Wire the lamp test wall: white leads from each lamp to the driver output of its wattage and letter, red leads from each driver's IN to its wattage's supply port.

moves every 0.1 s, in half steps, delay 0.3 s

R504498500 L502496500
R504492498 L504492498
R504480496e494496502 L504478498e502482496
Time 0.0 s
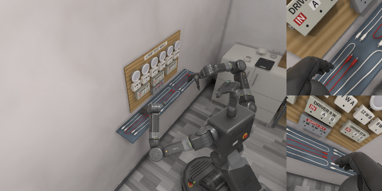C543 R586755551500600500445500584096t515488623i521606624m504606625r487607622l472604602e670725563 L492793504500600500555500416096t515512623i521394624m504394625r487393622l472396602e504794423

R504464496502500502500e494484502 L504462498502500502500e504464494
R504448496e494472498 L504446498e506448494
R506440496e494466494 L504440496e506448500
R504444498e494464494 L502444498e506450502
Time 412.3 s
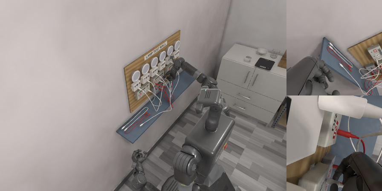C543 R529771594417551477539582542000t516535606i519555608m506545563r490544556l478542551e612745539 L483786424558506581578468447009t518470606i517435608m506457574r490460566l479461560e536807335

hold
R488494501
hold
hold
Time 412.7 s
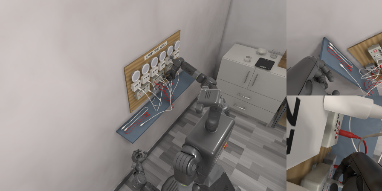C543 R528771595417551477539582542000t517535606i519555608m506545563r490544556l478542551e610745539 L482786424558506581578468447009t518470606i517435608m506457574r490460566l479461560e536808335

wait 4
R496494496
R502496492
hold
R502496494
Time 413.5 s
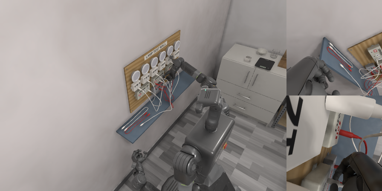C543 R528771595417551477539582542000t517535606i519556608m506545563r490544556l478542551e610745539 L482786424558506581578468447009t518470606i517435608m506457574r490460566l479461560e536807335

hold
hold
Rt501509495i502489493
Rt499500500i500499500
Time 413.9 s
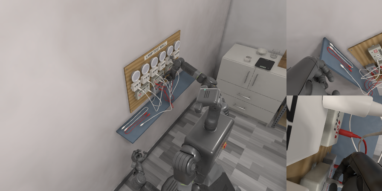C543 R528771594417551477538582542000t518535606i519555608m506545563r490544556l478542551e612745539 L482786424558506581578468447009t518470606i517435608m506457574r490460566l479461560e536807335

Rt499499500i499501500
Rt500498500i498501499
Rt500497500i499502499
Rt500497500i499502499
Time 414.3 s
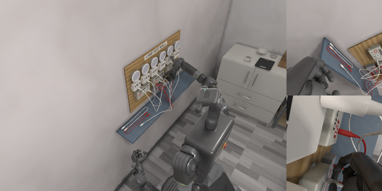C543 R529771594417551477539582542001t519535606i521556609m506545563r490544556l478542551e612745539 L482786424558506581578468447009t518470606i517435608m506457574r490460566l479461560e536807335

Rt499496500i498507499m500499504r500498503l501498502
Rt500498500i499507499m500500506r500499503l500499503
Rt500499501i500504500m500500506r500498506l501498506
Rm500500506r500499504l500500504
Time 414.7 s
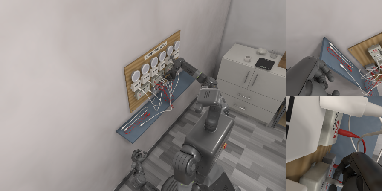C543 R529771594417551477538582542005t518532606i518559608m506545563r490544556l478542551e612745539 L482786424558506581578468447009t518470606i517435608m506457574r490460566l479461560e536807335

R510492498m500499505l500500502
R528482499m500499504r500500502l500500502
R555472486
R580466461r500500502
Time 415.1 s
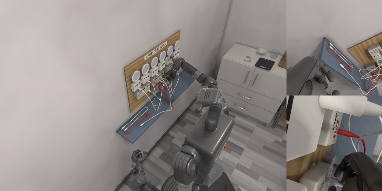C543 R529771594417551477538582542010t518529607i518565608m506544570r490541562l478540556e612745539 L482786424558506581578468447009t518470606i517435608m506457574r490460566l479461560e536807335

R585466426r500500502l501500501
R573470391500500500500
R546480364r500499501
R521490351r500499501l500499501
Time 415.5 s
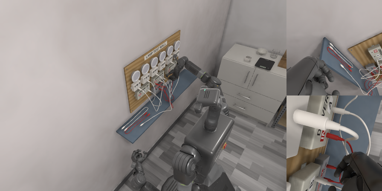C543 R538767591417551477539582542009t518529607i518564608m506543574r490541564l478540558e622744538 L482786424558506581578468447009t518470606i517435608m506457574r490460566l479461560e536807335

R495500348502496500500
R475510351504490500500
R454518358512480499500
R434524367520468499500e467514517
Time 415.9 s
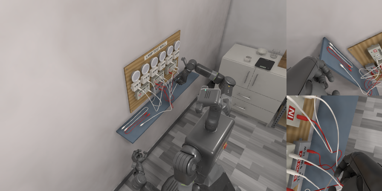C543 R549763568417551478539582543009t518529607i518564608m506543574r490540565l479539559e645740531 L482786424558506581578468447009t518470606i517435608m506457574r490460566l479461560e536807335

R417530376528460499500e439530529
R409532380530456499500e414542536
R411534392532456499500e400548534
R416538402532454497500e397548527
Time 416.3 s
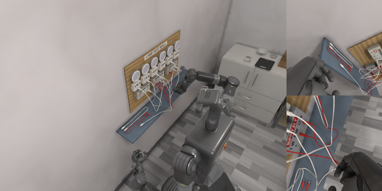C543 R544765544419553475536579550009t518529607i518564608m506543574r490540566l479539560e647739530 L482786424558506581578468447009t518470606i517435608m506457574r490460566l479461560e536808335

R429536421534454500500e407540516
R443534437536452500500e428534509
R452532450538450500500e442524505
R456530456538450498500
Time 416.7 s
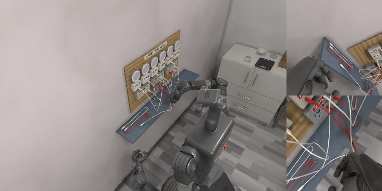C543 R526773519430561463515563576009t518529607i518564608m506543574r490540566l479539560e629748536 L482786424558506581578468447009t518470606i517435608m506457574r490460566l479461560e536807335

R456532458538450498500
R454534456538450500500
R454534456536450500500
R454534456538450500500
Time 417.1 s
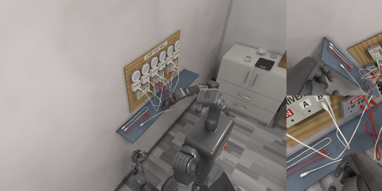C543 R518779508442570459491545589009t518529607i518564608m506543574r490540566l479539560e616753537 L482786424558506581578468447009t518470606i517435608m506457574r490460566l479461560e536807335

R456534460538452500500
R454536464538452500500
R445544474532458499500
R427558485524468499500e439518485
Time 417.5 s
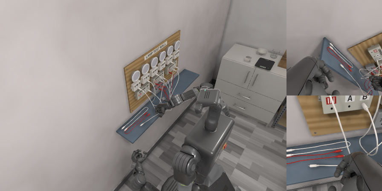C543 R510786500456581460461523589009t518529607i518564608m506543574r490540566l479539560e606757537 L482786424558506581578468447009t518470606i517435608m506457574r490460566l479461560e536807335

R412572508514480499500e439522481
R402578538e445524480
R413570558e459522482
R435550563e474512489
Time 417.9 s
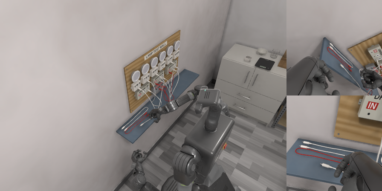C543 R498796494468590470434502575009t518529607i518564608m506543574r490540566l479539560e595761535 L482786424558506581578468447009t518470606i517435608m506457574r490460566l479461560e536807335

R462526548
R485508527
hold
hold
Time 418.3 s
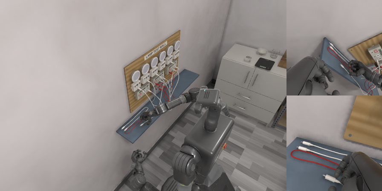C543 R482809502471591471430500572009t518529607i518564608m506543574r490540566l479539560e586764531 L482786424558506581578467447009t518470606i517435608m506457574r490460566l479461560e536807335

hold
hold
R500500502
R496510500
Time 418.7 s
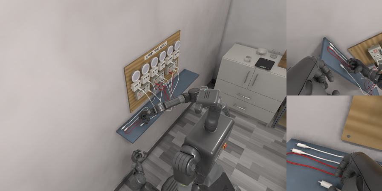C543 R480811505470591471431500572009t518529607i518564608m506543574r490540566l479539560e585764531 L482786424558506581578468447009t518470606i517435608m506457574r490460566l479461560e536807335

R488530495500502502500
R486544493
R492548496
R498534500500502500500
R500518500
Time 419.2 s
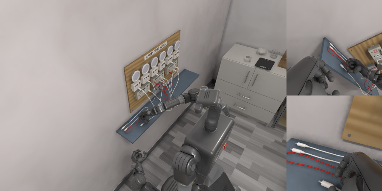C543 R479813505469591471431500573009t518529607i518564608m506543574r490540566l479539560e585766530 L482786424558506581578468447009t518470606i517435608m506457574r490460566l479461560e536807335

Rt499500500
hold
Rt499500500i499499500
Rt499503500i500497500
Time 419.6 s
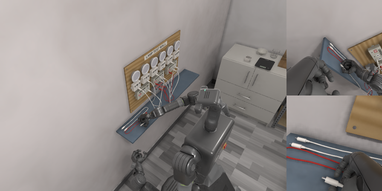C543 R478819504468590471432500573009t518530606i518564608m506543574r490540566l479539560e584770528 L482786424558506581578468447009t518470606i517435608m506457574r490460566l479461560e536807335

Rt499505500i500495500
hold
Ri501495500
Ri501495500
Rt500501500i501495500
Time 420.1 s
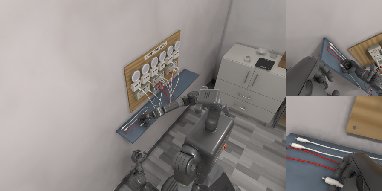C543 R477819504468590472432499573005t518533606i518562608m506543574r490540566l479539560e584770528 L482786423558506581578468447009t518470606i517435608m506457574r490460566l479461560e536807335

Ri499500500
Rt501506497i501493496m500500499r500500499l500501499
Rt501514493i502486492m500500497r500500497l501500497
Rt502519489i504481488l501500497
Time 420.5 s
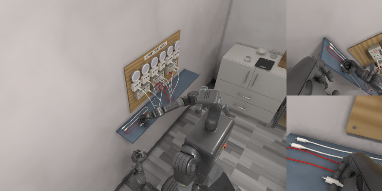C543 R477819504468590472432499573001t518534606i519558608m506543574r490540566l479539560e584770528 L482786423558506581578468447009t518470606i517435608m506457574r490460566l479461560e536807335

Rm500500497r500500497l501500497
Rt502519489i502481488m500500497r500500497l501500497
Rm500500497
Ri504481487m500500497r500500497l500500498
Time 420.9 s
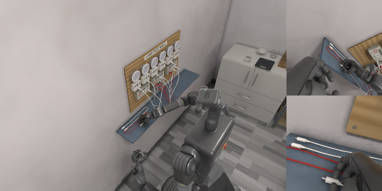C543 R477819504468590472432499573000t518536605i520557607m506543571r491540563l479539557e584770528 L482786424558506581578468447009t518470606i517435608m506457574r490460566l479461560e536807335

R504502502
R504478502t503519488m500500497r499501497l500501498
R504456502e497474512
R500456502t503518489i504482488m500500497l500501498
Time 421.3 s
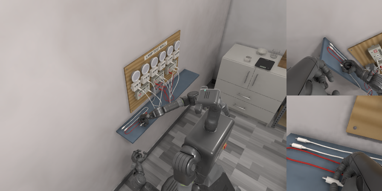C543 R477819504468590472432499573000t517536606i519556608m506544567r491540560l479539554e584770528 L482786423558506581578468447009t518470606i517435608m506457574r490460566l479461560e536807335

R500478500t502514493i503486492m500500497r500501498
Rt501509495i502490495l500501498
Ri502491495m500501499r500501499l500501499
Rt501509495m500502499r500502499
